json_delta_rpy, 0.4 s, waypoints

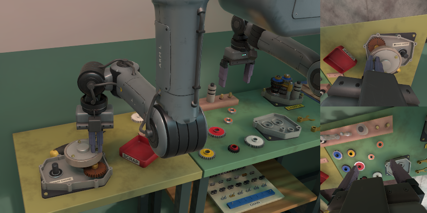R 429 -221 156, 0 0 -100, 0 -100 0, 94. L 301 316 92, 0 0 -100, 28 96 -1, 8. Base. Camera -480 511 682, 78 -38 -50, -41 -91 5

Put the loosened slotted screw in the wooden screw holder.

{"right": {"position": {"x": -0.2, "y": 0.4, "z": 0.1}}, "left": {"position": {"x": 0.5, "y": 0.4, "z": 3.5}, "rotation": {"roll": 0.1, "pitch": 0.1, "yaw": 50.5}, "grip": 0.00}, "base": {"forward": 0.0, "left": 0.5, "turn_left": 0.0}}
